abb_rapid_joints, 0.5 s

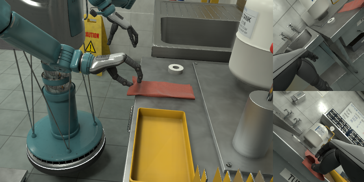R joints 42 92 -89 126 -64 -56 138, 433 -396 885, 70 1 -71, 71 1 70, 20, tips 15 29 124, 21 65 125, 4 62 125. L joints 68 5 -92 123 24 -115 103, 345 -35 863, 0 0 -100, -100 0 0, 96, tips 15 12 123, 21 -106 124, 4 -106 125. Torso joints 272. Camera 474 -1013 1241, -5 84 -54, 100 8 4
T_ROB_R: MoveAbsJ [41.9,92.4,-89.4,126.0,-64.2,-56.0,138.5], vmax, fine, tool0;
T_ROB_R: g_MoveTo 20.3;
T_ROB_R: Set_thumb [15.3,28.7,124.2];
T_ROB_R: Set_index [20.7,65.4,125.0];
T_ROB_R: Set_middle [4.3,62.5,125.2];
T_ROB_L: MoveAbsJ [67.6,5.3,-91.9,123.1,23.8,-115.1,102.7], vmax, fine, tool0;
T_ROB_L: g_MoveTo 96.0;
T_ROB_L: Set_thumb [15.2,12.0,123.1];
T_ROB_L: Set_index [21.2,-105.7,124.2];
T_ROB_L: Set_middle [4.1,-106.2,125.3];
Set_torso [271.6];

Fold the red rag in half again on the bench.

T_ROB_R: MoveAbsJ [41.2,92.4,-90.0,125.9,-65.2,-56.8,139.0], vmax, fine, tool0;
T_ROB_R: g_MoveTo 5.1;
T_ROB_R: Set_thumb [15.4,36.1,124.3];
T_ROB_R: Set_index [20.7,57.6,125.0];
T_ROB_R: Set_middle [4.3,52.9,125.3];
